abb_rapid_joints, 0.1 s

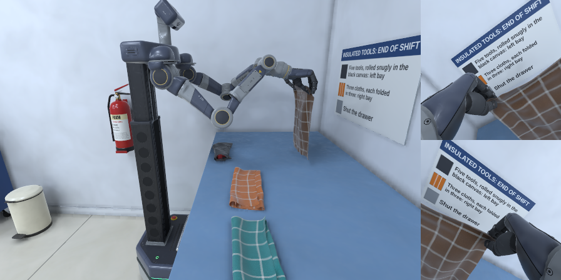R joints 5 57 -21 79 5 -66 20, 715 -108 1179, 50 10 -86, 86 0 50, 0, tips 16 40 124, 22 52 126, 4 48 126, -13 47 122, -27 49 109. L joints 26 68 -52 80 23 -61 38, 714 141 1179, 49 -11 -86, -87 0 -50, 0, tips 14 -38 125, 21 -50 126, 4 -48 126, -12 -47 122, -28 -49 110. Torso joints 645. Base. Camera 389 -1168 1282, -12 95 -30, 99 11 -4
T_ROB_R: MoveAbsJ [4.9,56.9,-21.2,79.4,5.5,-66.5,20.4], vmax, fine, tool0;
T_ROB_R: g_MoveTo 0.0;
T_ROB_R: Set_thumb [16.1,39.8,124.3];
T_ROB_R: Set_index [21.6,51.6,126.0];
T_ROB_R: Set_middle [4.5,48.0,125.8];
T_ROB_R: Set_ring [-12.8,47.0,121.9];
T_ROB_R: Set_little [-27.4,48.7,108.9];
T_ROB_L: MoveAbsJ [26.3,68.0,-51.9,80.4,23.4,-61.2,37.5], vmax, fine, tool0;
T_ROB_L: g_MoveTo 0.0;
T_ROB_L: Set_thumb [14.4,-37.7,125.3];
T_ROB_L: Set_index [21.2,-50.3,125.6];
T_ROB_L: Set_middle [4.5,-48.1,125.9];
T_ROB_L: Set_ring [-12.1,-47.2,121.8];
T_ROB_L: Set_little [-27.9,-48.6,109.5];
Set_torso [645.4];
Set_base [0.0,0.0,0.0];

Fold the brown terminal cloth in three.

T_ROB_R: MoveAbsJ [4.8,58.9,-21.2,79.2,6.1,-68.0,20.4], vmax, fine, tool0;
T_ROB_R: Set_thumb [16.8,54.4,118.9];
T_ROB_R: Set_index [20.1,41.3,121.8];
T_ROB_R: Set_middle [4.8,43.5,122.7];
T_ROB_R: Set_little [-27.5,48.6,108.9];
T_ROB_L: MoveAbsJ [26.0,69.8,-51.3,80.2,24.6,-62.5,37.4], vmax, fine, tool0;
T_ROB_L: Set_thumb [16.6,-56.6,118.8];
T_ROB_L: Set_index [20.0,-40.1,121.7];
T_ROB_L: Set_middle [4.6,-41.9,122.7];
T_ROB_L: Set_ring [-12.1,-47.7,121.7];
Set_torso [631.0];
Set_base [0.0,0.1,0.0];
